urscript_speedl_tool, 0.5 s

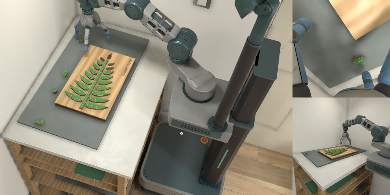R -180 1416 1424, 9 100 -1, -98 9 17, 148, tips 0 -83 158, 124 0 138, 0 84 158, -124 0 139. Base. Camera 1491, 6 81 59, 100 -8 0

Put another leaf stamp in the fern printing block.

speedl(in_tool([-0.020, 0.085, -0.006, -0.14, 0.05, 0.98]), a=5)
rq_move(84)
set_thumb([0.000, 0.036, 0.000])
set_index([0.000, 0.000, 0.000])
set_middle([0.000, -0.034, 0.001])
set_ring([0.000, 0.000, 0.000])
set_base([0.000, 0.000, 0.000])
